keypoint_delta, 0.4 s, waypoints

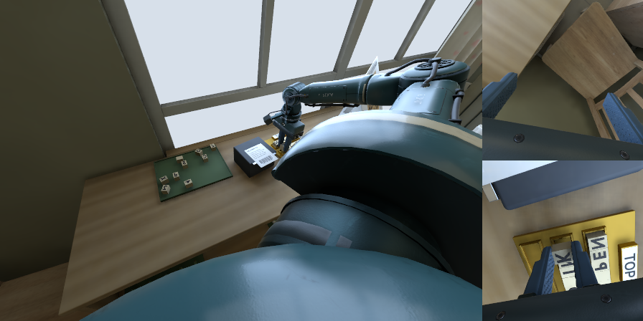R 168 459 545, 0 100 0, -51 0 86, 23. L -507 242 124, 0 100 0, -65 0 -76, 110. Base. Head -50 45. Camera 1292, 0 71 71, 100 0 0

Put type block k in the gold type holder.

R503518501488499520512499480 B500500500
